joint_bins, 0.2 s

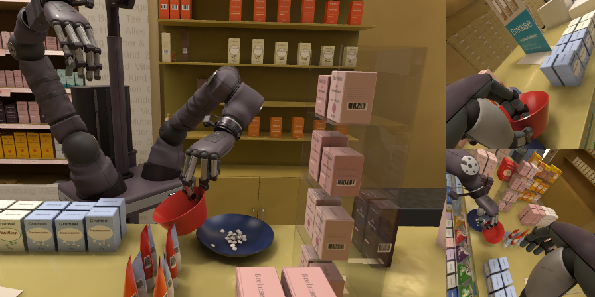R joints 7 -25 19 97 -17 73 7, 383 -306 350, 0 0 -100, 100 0 0, 114, tips 15 -24 137, 21 109 141, 4 109 141, -13 110 136, -28 111 118. L joints -10 49 39 68 -8 48 -48, 630 -181 96, 2 -24 -97, -12 96 -24, 0, tips 15 -34 140, 23 -49 141, 6 -49 140, -9 -37 58, -23 -36 52. Torso joints 521. Camera 1105 -606 374, -66 71 -26, 73 69 2

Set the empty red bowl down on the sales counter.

128 128 128 128 128 128 128 255 128 128 128 128 128 128 128 128 128 128 128 128 128 128 128 139 143 141 123 144 132 121 0 128 128 128 128 128 128 128 128 128 128 128 128 128 128 128 128
